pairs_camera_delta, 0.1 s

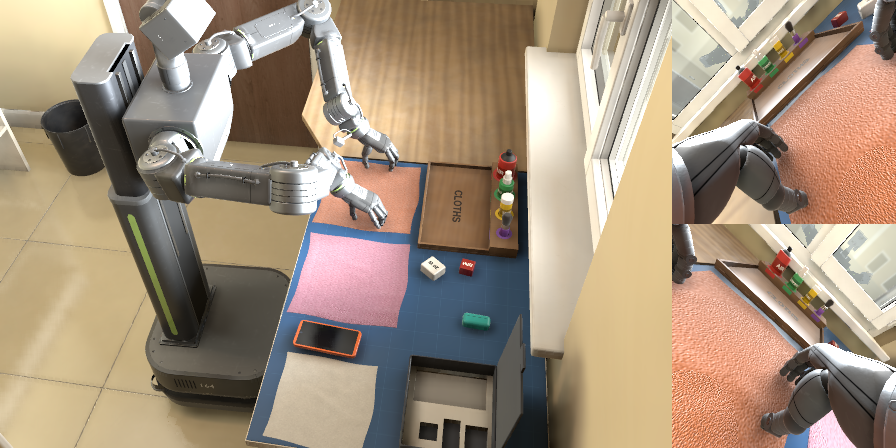R 79 -16 1712, 9 69 72, 98 9 -20, 51, tips 12 8 104, 18 71 106, 3 72 105, -10 72 102, -23 74 92. L 118 -159 1844, 9 69 72, -98 -9 20, 52, tips 12 -6 105, 18 -72 105, 3 -71 106, -10 -72 102, -23 -73 91. Base. Camera 1247, -5 -69 -72

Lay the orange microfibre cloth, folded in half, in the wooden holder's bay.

R: position x=+0 y=+3 z=+2 rotation rx=-0.1 ry=+0.0 rz=+0.0 grip=+1 thumb thumb_x=+0 thumb_y=-1 thumb_z=+0 index index_x=+0 index_y=+1 index_z=+0 middle middle_x=+0 middle_y=+0 middle_z=+0 ring ring_x=+0 ring_y=-1 ring_z=+0 little little_x=+1 little_y=+0 little_z=+0 | L: position x=+0 y=+2 z=+2 grip=-1 thumb thumb_x=+1 thumb_y=-1 thumb_z=+0 index index_x=+0 index_y=+0 index_z=+0 middle middle_x=+0 middle_y=-1 middle_z=+0 ring ring_x=+0 ring_y=+0 ring_z=+0 little little_x=+0 little_y=+0 little_z=+0 | base forward=+0 left=+0 turn_left=+0.0
